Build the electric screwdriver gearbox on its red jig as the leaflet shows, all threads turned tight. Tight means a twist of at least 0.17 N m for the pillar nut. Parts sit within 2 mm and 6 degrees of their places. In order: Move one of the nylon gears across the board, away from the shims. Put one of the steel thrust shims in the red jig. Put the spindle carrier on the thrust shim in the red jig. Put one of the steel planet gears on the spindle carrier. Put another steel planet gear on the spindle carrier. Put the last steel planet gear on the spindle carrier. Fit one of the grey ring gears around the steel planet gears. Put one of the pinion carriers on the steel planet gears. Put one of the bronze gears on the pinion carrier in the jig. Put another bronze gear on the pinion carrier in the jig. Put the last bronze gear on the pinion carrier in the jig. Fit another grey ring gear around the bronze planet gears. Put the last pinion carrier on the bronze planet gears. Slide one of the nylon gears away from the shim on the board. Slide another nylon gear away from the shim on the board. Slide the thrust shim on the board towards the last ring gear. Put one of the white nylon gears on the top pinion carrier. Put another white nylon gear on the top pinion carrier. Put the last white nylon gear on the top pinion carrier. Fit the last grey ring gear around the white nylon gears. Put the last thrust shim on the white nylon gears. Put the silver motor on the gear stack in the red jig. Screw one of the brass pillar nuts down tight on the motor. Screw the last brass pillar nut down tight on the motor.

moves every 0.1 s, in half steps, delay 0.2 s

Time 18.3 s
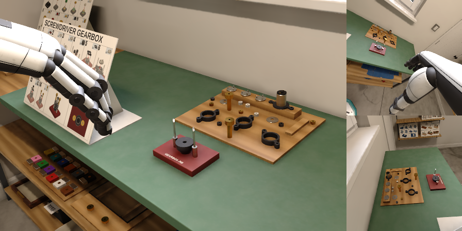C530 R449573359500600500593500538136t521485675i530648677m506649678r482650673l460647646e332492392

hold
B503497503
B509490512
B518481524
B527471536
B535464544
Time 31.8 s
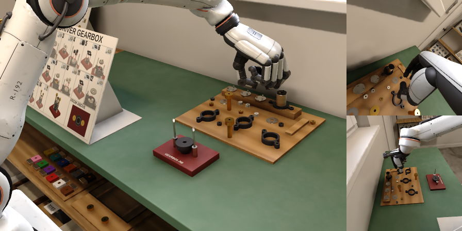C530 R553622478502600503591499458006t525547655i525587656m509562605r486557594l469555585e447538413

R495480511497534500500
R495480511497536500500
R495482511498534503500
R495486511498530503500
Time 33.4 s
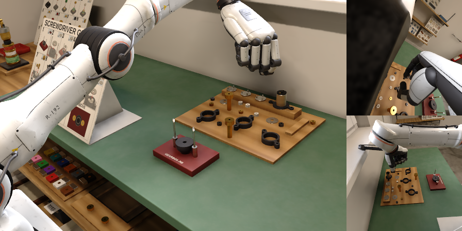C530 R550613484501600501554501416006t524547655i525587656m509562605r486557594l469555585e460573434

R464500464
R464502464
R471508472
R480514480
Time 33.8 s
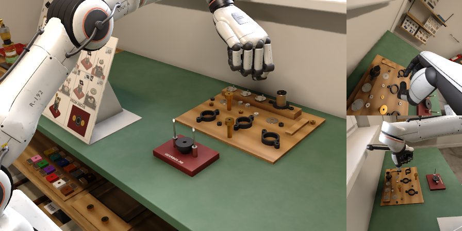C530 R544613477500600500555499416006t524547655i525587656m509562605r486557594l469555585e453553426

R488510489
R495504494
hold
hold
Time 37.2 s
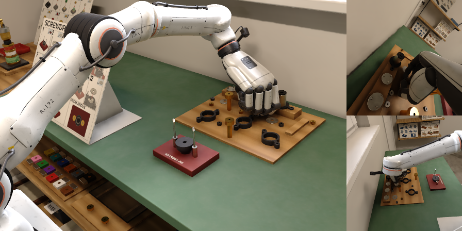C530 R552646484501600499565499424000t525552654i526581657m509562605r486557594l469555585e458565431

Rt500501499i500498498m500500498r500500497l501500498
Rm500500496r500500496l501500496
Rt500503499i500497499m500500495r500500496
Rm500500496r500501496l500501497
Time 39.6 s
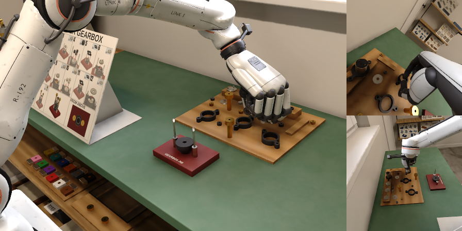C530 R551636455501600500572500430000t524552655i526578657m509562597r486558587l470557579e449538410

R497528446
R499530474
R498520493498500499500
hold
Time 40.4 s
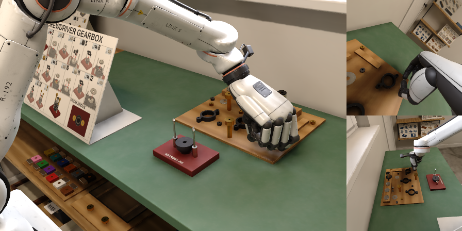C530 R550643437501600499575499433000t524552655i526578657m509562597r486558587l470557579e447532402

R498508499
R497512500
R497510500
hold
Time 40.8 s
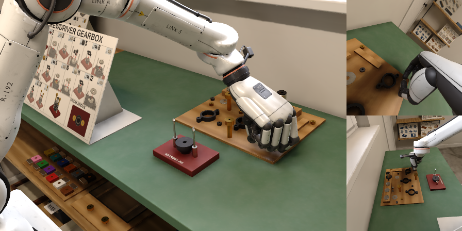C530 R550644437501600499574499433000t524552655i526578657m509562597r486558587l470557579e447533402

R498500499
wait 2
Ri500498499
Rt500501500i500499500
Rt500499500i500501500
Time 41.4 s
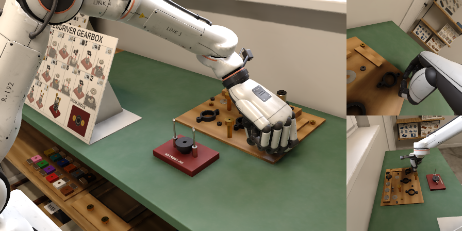C530 R550646438501600499575499433000t524552655i526578657m509562597r486558587l470557579e448533403

Rt500498500
Rt500497500i500503500
Rt500494500i499508500m500500503r500500503l500500502
Rt501496500l501499503
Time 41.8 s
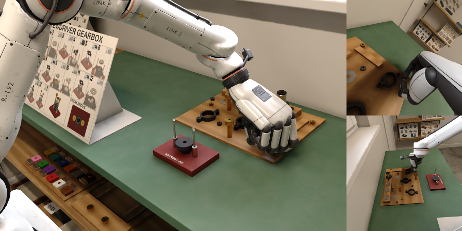C530 R550646438501600499575499433000t524551655i526579657m509562597r486558587l470557579e448533403

Ri499505499m500500503r500500503l501498504
Rm500500503r500500503l500500502
Rm500500503r500500503l500500502
R498494499t500501500m500500503r499500503l500500502
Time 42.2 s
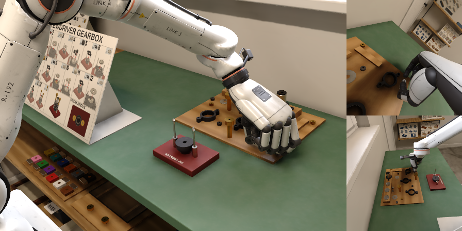C530 R550646438501600499575499433007t524546655i525586657m509562600r486558590l470555582e448533403

R498478499m500500503
R499462504501498498500
R507456528504496498500
R514458552504496498500t500497500i500503500
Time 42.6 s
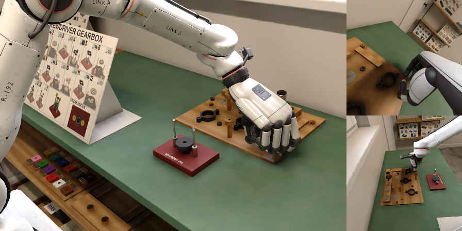C530 R550645437501600499574499433007t525546655i525587657m509561603r486557593l470555584e447533402

R520468574502494497500t499492500i499507500
R523480584502492497500
R526484590504490498500
R526486590504490498500
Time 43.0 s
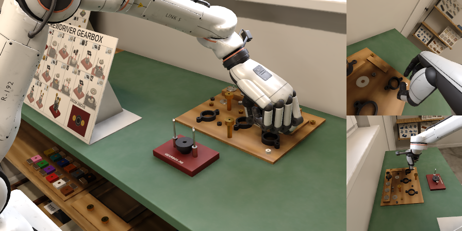C530 R553636448503600501577499436011t524543655i525591657m509561605r485557593l469555585e447534405

R525492588504492498500
R522502578505492496500
R516514553505494496500
R507520528505496496500
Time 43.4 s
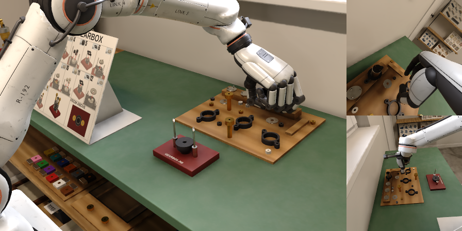C530 R558633465503600503580499440018t524539655i524594657m509561605r485557593l469555585e453543415

R504516508
R500504500
hold
hold
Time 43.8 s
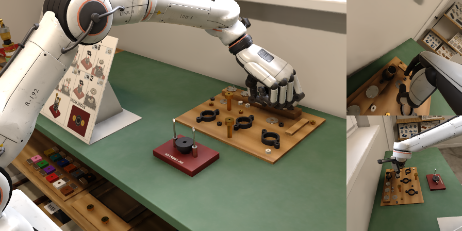C530 R561636476505600505582499443018t524538655i524594657m509561605r485557593l469555585e455548419

R498518499
R498538499
R498542499
R500532497
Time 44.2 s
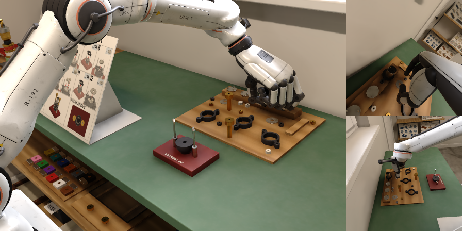C530 R561638476505600506582499443018t524538655i524594657m509561605r485557593l469555585e455548419

R500524497
R498518499
R498510499
hold
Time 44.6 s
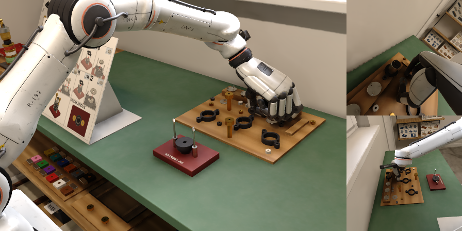C530 R561646476505600506582499443018t524538655i524594657m509561605r485557593l469555585e456550420

hold
Rt501508500i501495500
hold
Rt501506500
Rt500497500i499500500
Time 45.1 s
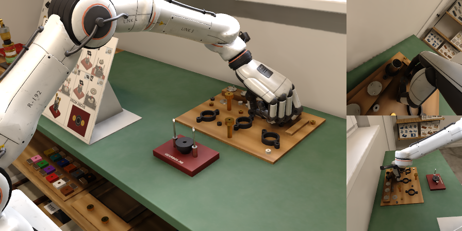C530 R561647476505600506582499443016t524540654i524593656m509561605r486557593l469555585e456550420

Rt500499499i500498499m500500499r500500499l501500499
Rt500501499i500496499m500499495r500500496l501501496
Rt501503499
Rm500500495r500500496l501501496
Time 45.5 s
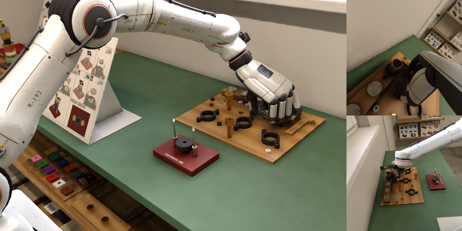C530 R562647476505600506582499443011t524543654i525590655m509561604r486557593l470555584e456550420

Ri501496499m500500495r500501496l501501496
R497500498r500501496
R497498498m500500496r500501496l500501497
R498494499t500504499m500500496r500501496l500501497
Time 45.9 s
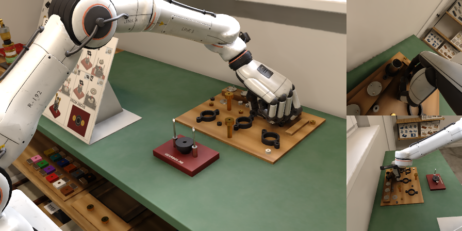C530 R562647476506600506582499443011t525543654i525590656m509561597r486558587l470557578e456550420

R498488499
R498482499i500496499m500501496r500501496l500501497
R498474499
R500466500
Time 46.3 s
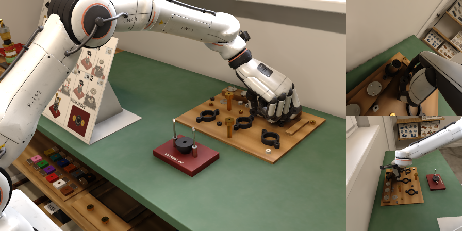C530 R561646476505600506582499443011t525543654i525590656m509561593r486559583l469558575e456550420

R501468498t500505499i501495498m500502498r499502498l500501499
R500482497
hold
hold
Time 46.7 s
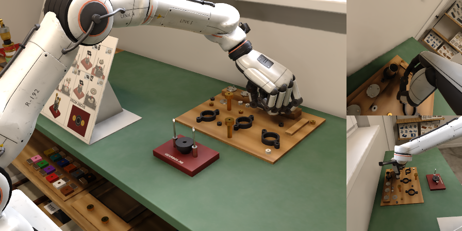C530 R561640476505600506582499443012t525543655i525590656m509563589r486560580l469559573e455548419

R491482496500494500500
R483466490500484500500
R473462483500474500500
R465472477500466500500
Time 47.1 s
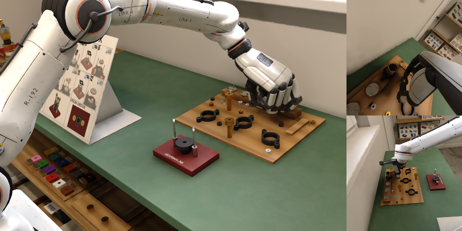C530 R561639476505600506583499445012t525543655i525590656m509564589r485561579l468560572e454547418

R462478477502464501500
R460482476502464501500
R460486476502462501500
R460486476502462501500
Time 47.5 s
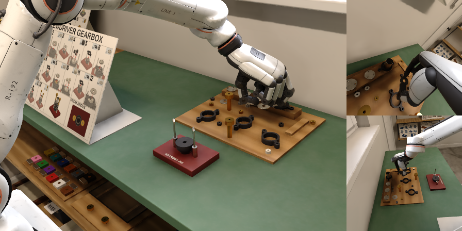C530 R553632471503600507595499469012t525543655i525590656m509564589r485561579l468560572e446535409

R462484477502462501500
R462484477502462501500
R462484477502464501500
R460486476502464501500
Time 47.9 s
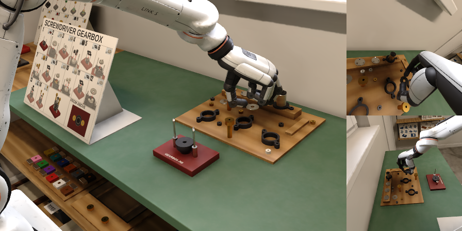C530 R544629467501600508600499498012t524543655i525590656m509564589r485561579l468560572e438527399

R459486478502462501500
R460486476502462501500
R464486479500464503500
R465486480500466503500
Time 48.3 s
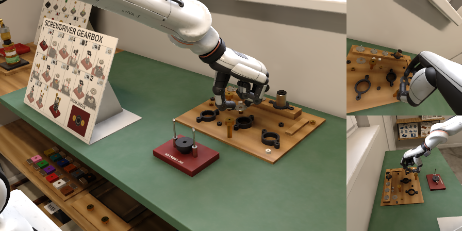C530 R536627462500600508597498526012t524543655i525589656m509564589r485561579l468560572e430521390

R465486480500466503500
R465488480502466501500
R464488481503466502500
R463486480502462504500
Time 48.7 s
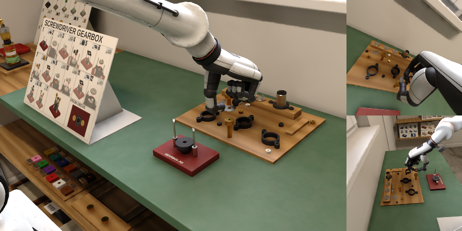C530 R528624458498600507587499550012t524543655i525589656m509564589r485561579l468560572e424519383

R461484479500462503500
R461484482500462503500
R461484479502462504500
R461486479502462504500
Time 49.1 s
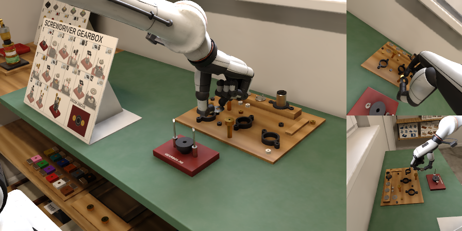C530 R520622453496600505570499572012t524543655i525589656m509564589r485561579l468560572e420517379

R461486479502460504500
R461486482500462503500
R461486482500462503500
R461486479499462504500
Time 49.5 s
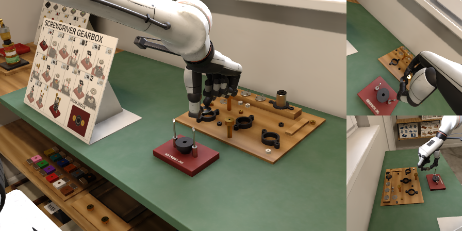C530 R511619449495600504547498588012t524543655i525589656m509564589r485561579l468560572e417517377

R463490480501462506500
R463494480501462506500
R470504483499470504500
R477514488499478504500
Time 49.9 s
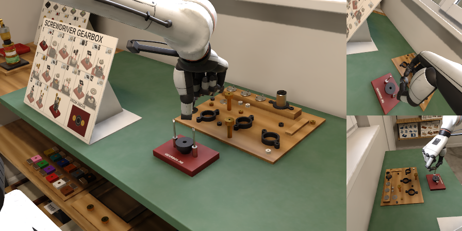C530 R504617445494600503523498597012t524543655i525589656m509564589r485561579l468560572e416516375

R485514494500486503500
R494506498
hold
R501498498499500502500
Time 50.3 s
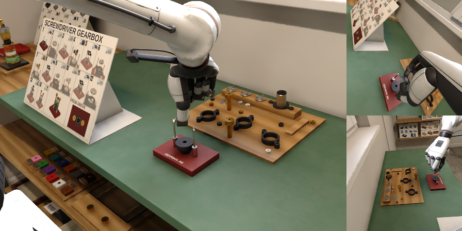C530 R498620442493600502506498600012t524543655i525589656m509564589r485561579l468560572e417517376

hold
hold
R497512500
R499532502
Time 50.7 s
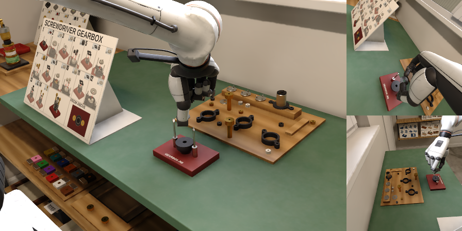C530 R499620442492600502506499600012t524543655i525589656m509564589r485561579l468560572e418517376

R499548502
R498552499
R498552499
R498548499
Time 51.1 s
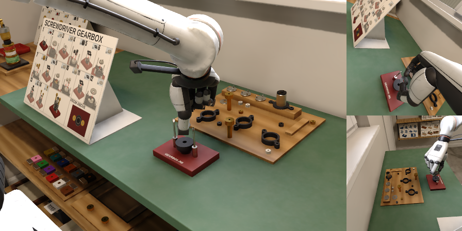C530 R499626442492600501506499600012t524543655i525589656m509564589r485561579l468560572e421517377

R498532499
R498512499
hold
hold
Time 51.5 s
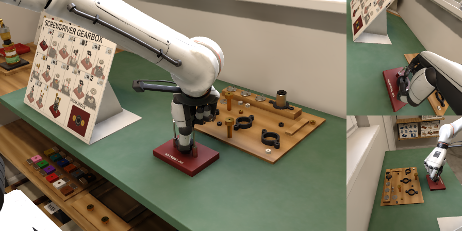C530 R498636442492600501506499600012t524543655i525589656m509564589r485561579l468560572e425518379

hold
hold
R500502500
R500506500
R498508499
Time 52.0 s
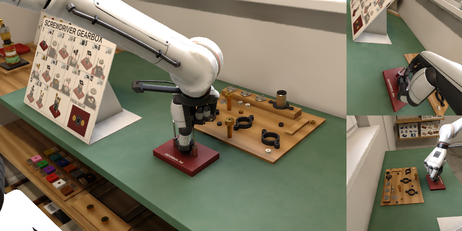C530 R498636442492600502506499600012t524543655i525589656m509564589r485561579l468560572e425518379

R498506499
hold
hold
Rt500504499i501497499
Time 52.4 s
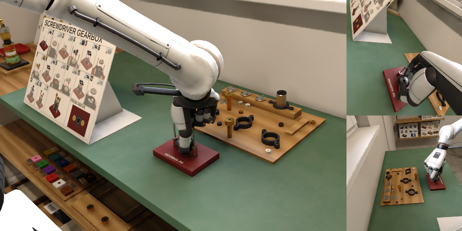C530 R498638443492600502506499600012t525543655i525590656m509564589r485561579l468560572e426518379

Rt500501500i500499500
Rt500499500i500501500
Rt500498500
Rt500497500i500502500
Rt500497500i500503500
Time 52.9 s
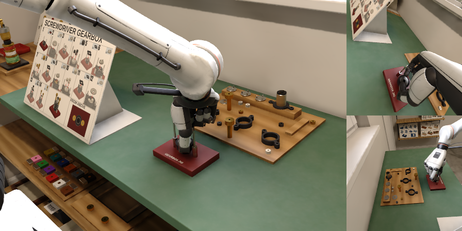C530 R498638443492600501506499600012t524543655i525590657m509564589r485561579l468560572e426518379

Rt500497500
Ri499502500
R498496499
R498476499t500499501
R500454500500500497500m500499505r500498503l501498503
R501438498t500501500m500499508r501499505l500498504
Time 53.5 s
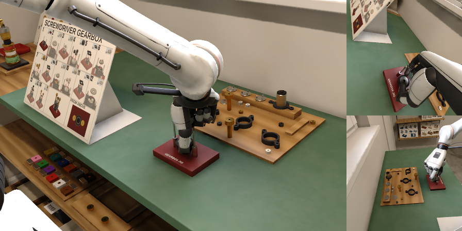C530 R498637443492600501506499600018t524539654i524593656m509564589r485561579l468560572e426518379

R500434500m500499508r501496507l500497508
R506442512500500500500m500500509r501498509l500499505
R513456529498500499500m500500508r500499506l501501504
R528474557498502499500m499500506r499501505l501500502
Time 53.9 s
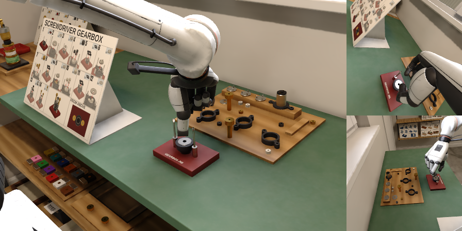C530 R499626442494600501506499600017t524540655i524593656m509563596r486558585l468557577e419517377

R540490581501504498500r499500503l501500502
R546502593501504498500m500500502r500500503l500499502
R548506594
R548508597502504497500m500500501r500500501l501499502
